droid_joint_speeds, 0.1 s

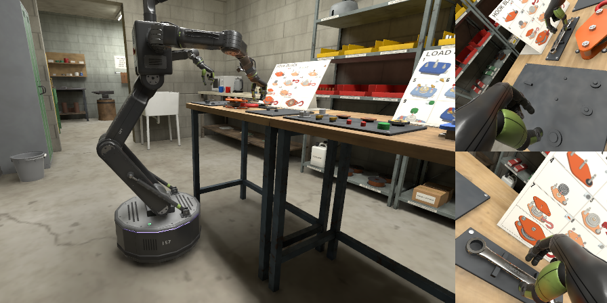R joints 85 30 -100 82 56 -54 59, 614 -116 913, 0 0 -100, 99 14 0, 36, tips 15 21 125, 23 72 125, 7 72 125, -10 40 66, -21 39 60. L joints 79 76 -79 129 70 -58 31, 418 240 999, 0 -1 -100, -89 45 0, 15, tips 15 -26 125, 15 -67 125, 7 -44 74, -10 -41 66, -21 -39 60. Torso joints 444. Base. Camera -161 -1466 996, 38 89 -26, 92 -39 1

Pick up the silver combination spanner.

[-0.02, 0.02, -0.01, 0.04, -0.04, 0.01, 0.03, 0.63, 0.000, 0.000, 0.000, 0.000, 0.000, 0.000, 0.000, 0.000, 0.000, 0.000, 0.000, 0.000, 0.000, 0.000, 0.000, 0.00, -0.01, 0.00, -0.02, 0.00, 0.00, -0.01, 0.85, 0.000, 0.000, 0.000, 0.000, 0.000, 0.000, 0.000, 0.000, 0.000, 0.000, 0.000, 0.000, 0.000, 0.000, 0.000, 0.000, 0.000, 0.000, 0.00]
